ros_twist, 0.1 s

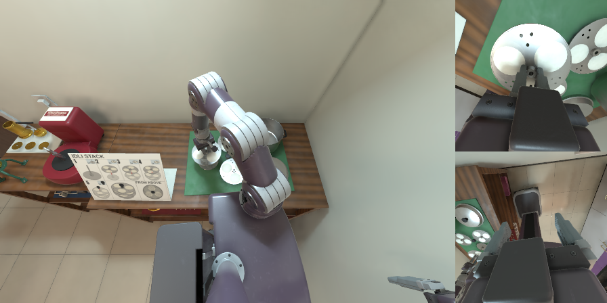R 335 -95 434, 0 0 -100, 0 -100 0, 94. L -132 521 135, 0 0 -100, 90 43 0, 21. Base. Head 85 60. Camera -55 68 913, 4 49 -87, 100 -9 0

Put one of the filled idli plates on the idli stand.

right_twist: {linear: {x: 0.000, y: 0.000, z: 0.000}, angular: {x: 0.00, y: 0.00, z: 0.00}}
right_gripper: {position: 0.094}
left_twist: {linear: {x: -0.001, y: 0.001, z: -0.137}, angular: {x: 0.00, y: 0.00, z: 0.00}}
left_gripper: {position: 0.000}
cmd_vel: {linear: {x: 0.000, y: 0.000}, angular: {z: 0.00}}
head: {pan: 0.00, tilt: 0.00}
